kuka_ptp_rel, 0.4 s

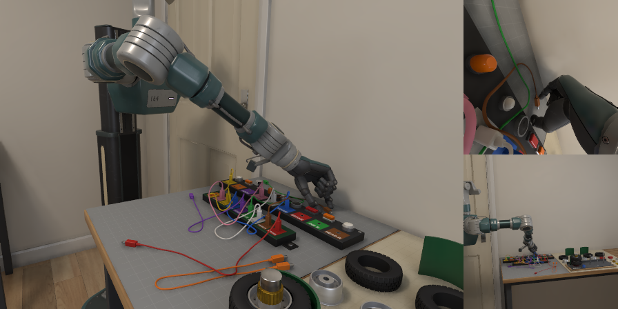R joints 93 24 -126 86 -153 20 -148, 663 -1 17, 58 -16 -80, 28 96 0, 23, tips 15 21 124, 15 74 125, 6 43 74, -10 40 66, -21 39 59. Torso joints 640. Base. Camera 810 -708 293, -50 84 -21, 86 52 3

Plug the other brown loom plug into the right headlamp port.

PTP_REL {A1 2.39, A2 -0.49, A3 -1.08, A4 0.70, A5 2.31, A6 -0.19, A7 -0.26}
GRIP(22.6)
